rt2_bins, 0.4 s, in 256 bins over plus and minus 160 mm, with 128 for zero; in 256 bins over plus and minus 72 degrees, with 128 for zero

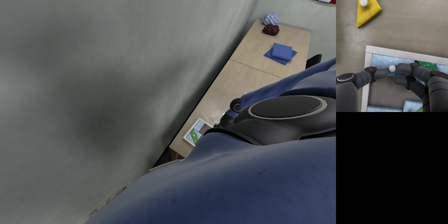R 237 -527 20, -1 0 -100, -43 90 1, 14, tips 0 -20 158, 15 19 160, -15 14 159. Base. Head -30 58. Camera 112 -45 929, 46 -26 -85, -50 -87 0

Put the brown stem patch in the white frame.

0 128 128 149 128 128 128 222 128 126 128 128 129 127 128 132 128 128 128 128 128 128
